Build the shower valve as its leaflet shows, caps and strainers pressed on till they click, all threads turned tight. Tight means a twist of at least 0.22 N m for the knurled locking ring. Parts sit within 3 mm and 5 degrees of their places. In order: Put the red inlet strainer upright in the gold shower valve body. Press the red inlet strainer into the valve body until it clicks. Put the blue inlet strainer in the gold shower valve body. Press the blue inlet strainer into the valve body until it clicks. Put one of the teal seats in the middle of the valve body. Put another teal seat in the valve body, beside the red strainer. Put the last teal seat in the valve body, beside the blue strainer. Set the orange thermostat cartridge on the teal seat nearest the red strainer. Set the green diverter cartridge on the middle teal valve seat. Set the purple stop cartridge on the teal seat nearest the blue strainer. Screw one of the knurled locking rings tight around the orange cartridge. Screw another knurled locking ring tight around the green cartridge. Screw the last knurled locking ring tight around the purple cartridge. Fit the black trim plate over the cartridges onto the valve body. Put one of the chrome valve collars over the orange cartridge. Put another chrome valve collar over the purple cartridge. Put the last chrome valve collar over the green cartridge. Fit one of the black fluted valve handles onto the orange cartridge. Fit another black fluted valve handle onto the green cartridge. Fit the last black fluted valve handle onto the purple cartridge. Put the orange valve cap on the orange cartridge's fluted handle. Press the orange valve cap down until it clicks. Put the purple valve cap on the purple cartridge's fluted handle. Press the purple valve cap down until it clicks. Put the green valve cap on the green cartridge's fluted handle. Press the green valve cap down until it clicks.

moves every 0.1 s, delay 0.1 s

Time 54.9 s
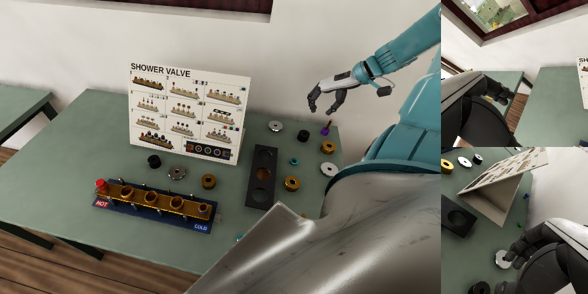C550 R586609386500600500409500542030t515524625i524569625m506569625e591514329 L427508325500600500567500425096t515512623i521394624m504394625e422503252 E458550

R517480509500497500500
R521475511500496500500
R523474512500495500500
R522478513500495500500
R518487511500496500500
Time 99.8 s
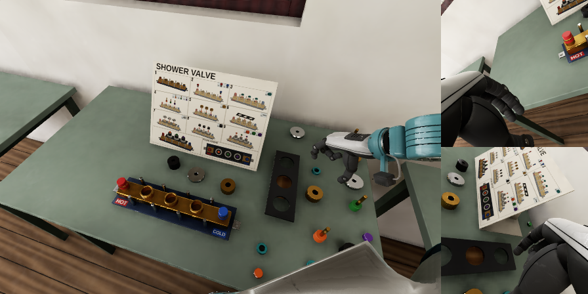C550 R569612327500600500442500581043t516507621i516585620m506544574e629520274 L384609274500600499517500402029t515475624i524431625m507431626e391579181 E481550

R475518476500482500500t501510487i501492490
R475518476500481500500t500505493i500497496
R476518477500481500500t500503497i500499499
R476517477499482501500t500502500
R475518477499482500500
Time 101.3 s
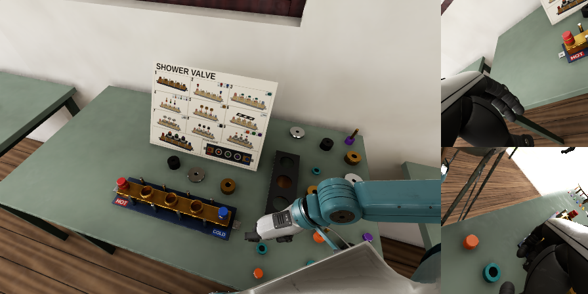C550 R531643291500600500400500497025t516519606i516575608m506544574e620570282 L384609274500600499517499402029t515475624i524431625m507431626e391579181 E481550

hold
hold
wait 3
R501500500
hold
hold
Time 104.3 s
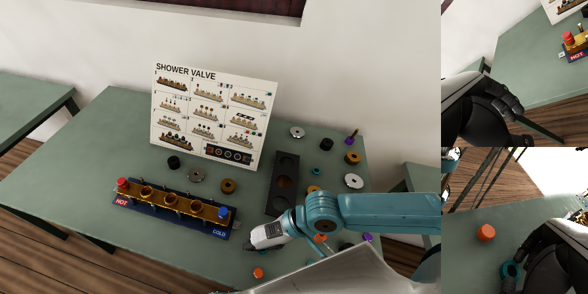C550 R530653291500600500400500495013t517526606i518564608m506544573e617575281 L384609274500600499517500402029t515475624i524431625m507431626e391579181 E481550

R500489500t500504499i500495498m500500497
R499478501i501494498m500500497
R495465503500499500500t500505498i501493498m500500497
R490456505500497500500
R483455508500495500500t500506497i501492496m500500497
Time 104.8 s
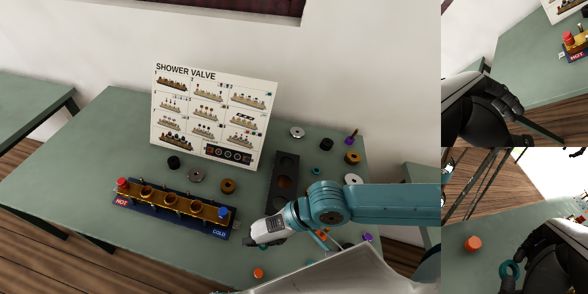C550 R528642292500600500400500494012t518527607i518564608m506544569e619571283 L384609274500600500517500402029t515475624i524431625m507431626e391579181 E481550

R476458512500494500500
R467464515499493500500
R461470518500491500500m500500497
R457478520500490500500
R455484521500490501500
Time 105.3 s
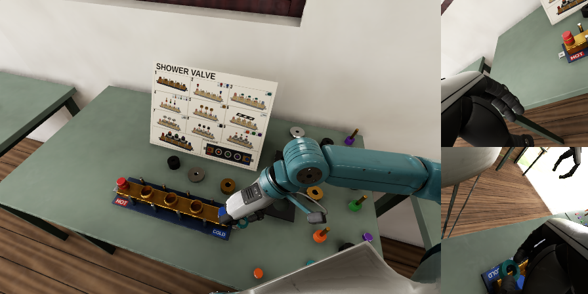C550 R510621301500600500402500478012t518527607i517564608m506544564e603578298 L384609274500600499517499402029t515475624i524431625m507431626e391579181 E481550

R454490522500489501500m500501498
R453493523500489500500
R452497523500489500500
R452501522500489500500
R453505522500489501500
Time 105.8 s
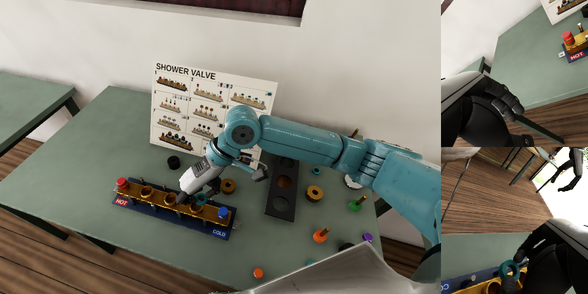C550 R485618313500600499409500458013t518527607i517564608m506545562e574582311 L384609274500600499517499402029t515475624i524431625m507431626e391579181 E481550

R455511521501490501500
R461521519501492500500
R469528515501493500500
R482528510
R493524504501499501500
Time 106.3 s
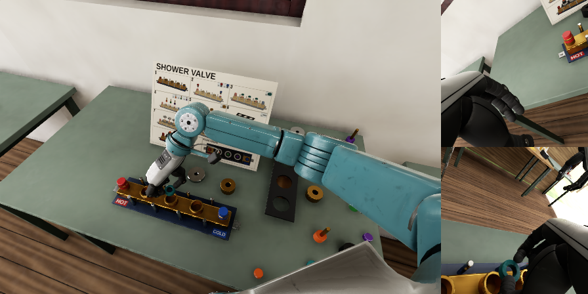C550 R466628321500600500416500445013t518527607i517564608m506545562e553581313 L384609274500600499517499402029t515475624i524431625m507431626e391579181 E481550

R499515501
R500506501500500500500
hold
hold
R500504500500500498500
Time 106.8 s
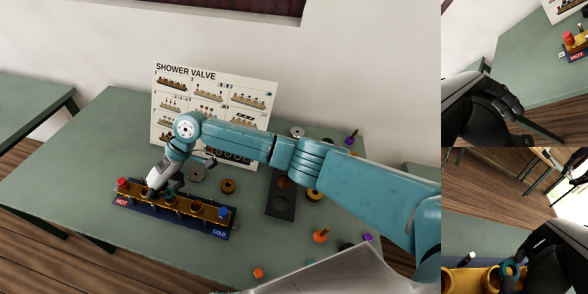C550 R465633322500600500416500445013t518527607i517564608m506545562e550583312 L384609274500600499517500402029t515475624i524431625m507431626e391579181 E481550

R499509501500500497500
R498511501500500497500
R499510501500500498500
R500508500
R500507500500500499500
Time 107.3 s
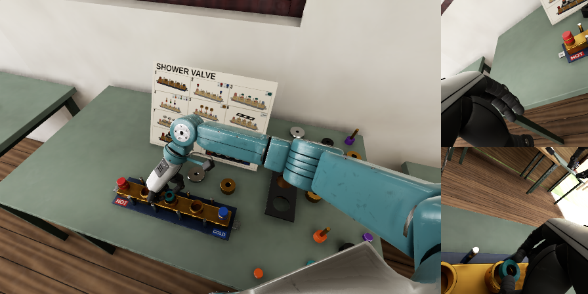C550 R465638322504600499417503445013t518527607i517564608m506545562e546583311 L384609274500600499517500402029t515475624i524431625m507431626e391579181 E481550

R500505500
R500503500
R500502500
R500502500
R500502500
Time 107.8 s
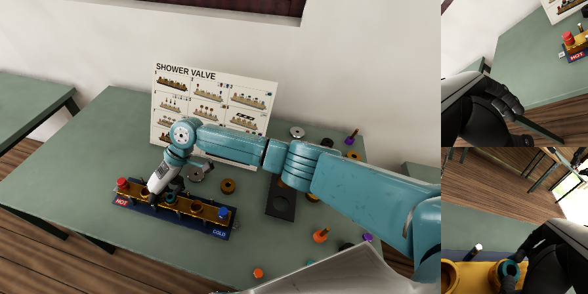C550 R465640322505600499417504445013t518527607i517564608m506545562e546584310 L384609274500600499517500402029t515475624i524431625m507431626e391579181 E481550

R500502500
hold
Rt499506497
hold
hold
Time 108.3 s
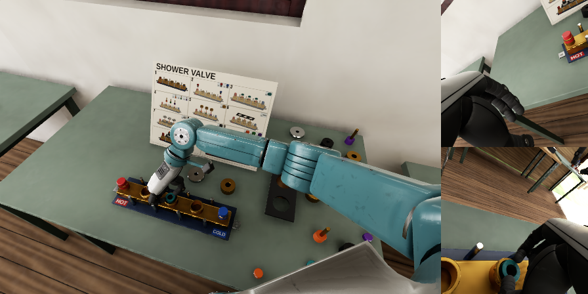C550 R465640322505600499417503445013t518527607i517564608m506545562e546584310 L384609274500600499517500402029t515475624i524431625m507431626e391579181 E481550

Rt500503498i501496498
Rt501500500i500499500
Rt500499500i500501500
Rt500498500i500502500
Rt500497500i500503500
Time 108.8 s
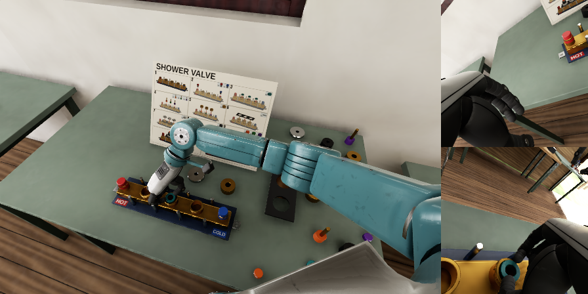C550 R465640322505600499417503445013t518526607i517565608m506545562e546584310 L384609274500600499517500402029t515475624i524431625m507431626e391579181 E481550

Rt499493499i499508499m500499505
Rt499493499i499509499m500499506
Rt499496499m500501507
Rm500500506
Rm500500505
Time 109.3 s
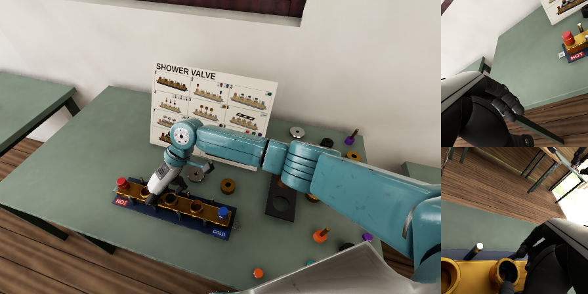C550 R465640322505600499417503445026t517519606i516575607m506545570e546584310 L384609274500600499517500402029t515475624i524431625m507431626e391579181 E481550

Rm500499504
hold
hold
hold
R503495500
R507486502500501500500
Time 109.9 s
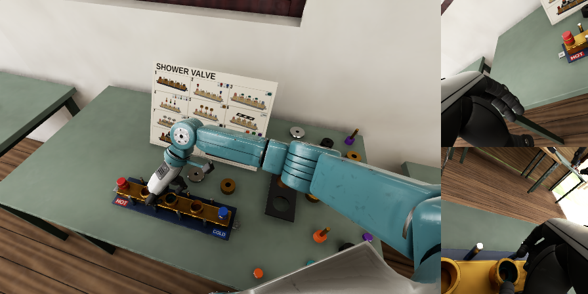C550 R466639322505600499417503445025t517519606i516575607m506544574e546584310 L384609274500600499517500402029t515475624i524431625m507431626e391579181 E481550

R520482506500504500500
R536486510500506501500
R548492513500508501500e552498503
R553496513500509500500
R554499514500509500500
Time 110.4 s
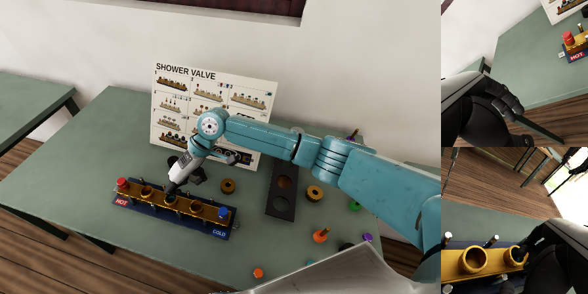C550 R482633327504600500411503454025t517519606i516575607m506544574e562583312 L384609274500600500517500402029t515475624i524431625m507431626e391579181 E481550

R553501514500509501500
R553502514500509501500
R554503514500508500500
R554504514500508500500
R553504515500509500500
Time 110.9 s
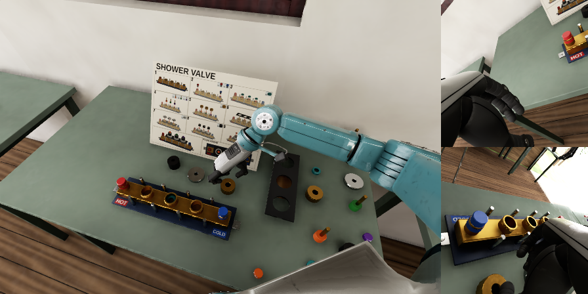C550 R514634335502600500404502470025t517519606i516575607m506544574e593579305 L384609274500600500517500402029t515475624i524431625m507431626e391579181 E481550

R553504514500509500500
R553504514500509500500
R553504514500509500500
R553504514500509501500
R554505514500509501500
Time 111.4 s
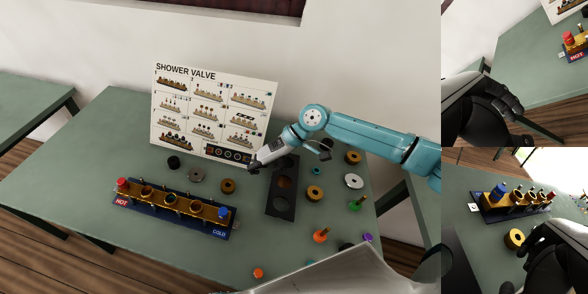C550 R543636342501600499401501487025t517519606i516575607m506544574e610571296 L384609274500600500517500402029t515475624i524431625m507431626e391579181 E481550

R553506514500509500500e519484489
R553506514500509500500
R553506515501509500500
R552508514501508500500
R550510513500508500500
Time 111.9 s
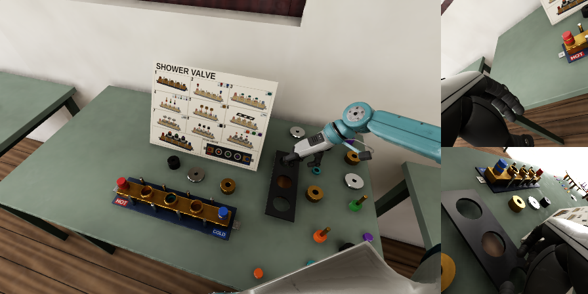C550 R569639349500600500400500502025t517519606i516575607m506544574e617566291 L384609274500600500517500402029t515475624i524431625m507431626e391579181 E481550

R542511511500507500500
R530512507500505500500
R517510504500503499500
hold
R501501501
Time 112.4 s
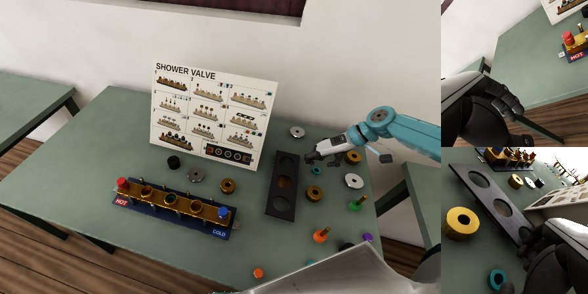C550 R585644353500600500401500512025t517519606i516575607m506544574e617567290 L384609274500600500517500402029t515475624i524431625m507431626e391579181 E481550

R500500500
hold
R500505500
R500514501
R500520501
R500520501
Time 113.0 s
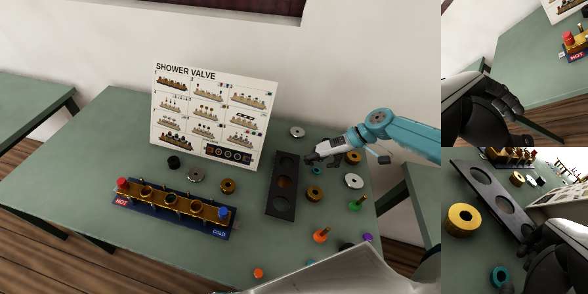C550 R585648354500600500401500512025t517519606i516575607m506544574e614571291 L384609274500600500517500402029t515475624i524431625m507431626e391579181 E481550

R500515500
R500507500
R500502500
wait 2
Rt500505500i500495500
hold
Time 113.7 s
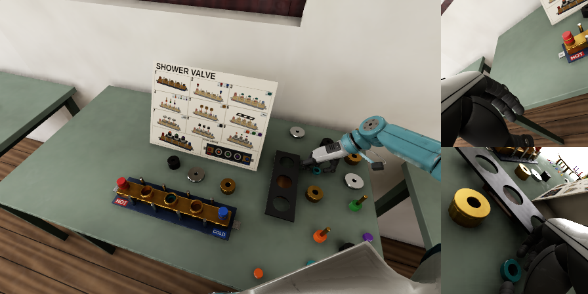C550 R585653354500600500401500512025t517519606i516575607m506544574e612573292 L384609274500600499517500402029t515475624i524431625m507431626e391579181 E481550

Ri500495500
Ri500495500
Ri500495500
Rt501502500i501495500
Rt501503500i501495500
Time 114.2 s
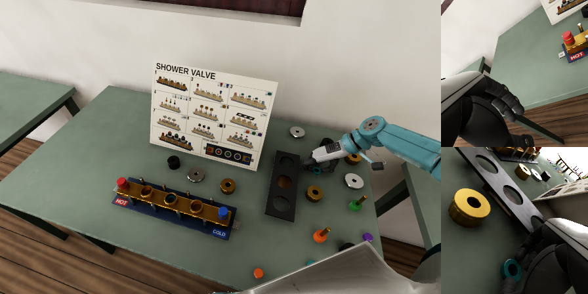C550 R586653354500600500401500512016t517524606i517567608m506544574e612573292 L384609274500600499517500402029t515475624i524431625m507431626e391579181 E481550

Rt501504500i501495500
Rt499500500i500499500
Rt500502499i500498499m500500499
R499494500t500503498i500497498m500500497
R497483500t500504498i500496498
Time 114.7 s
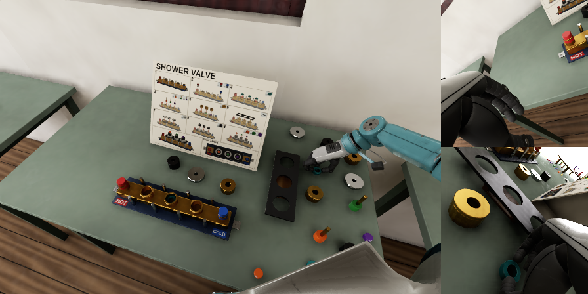C550 R585653354500600500401500512013t517526607i518564608m506544573e613572292 L384609274500600499517500402029t515475624i524431625m507431626e391579181 E481550

R489473498i501495498m500500497
R476467495500498500500t500504499i501494498m500500497e514478496
R463469493500497500500t500504498i501493497m500500497e510481499
R454474492500497501500m500500497e504489502
R449481490500496501500t500503498i501495498m500500497
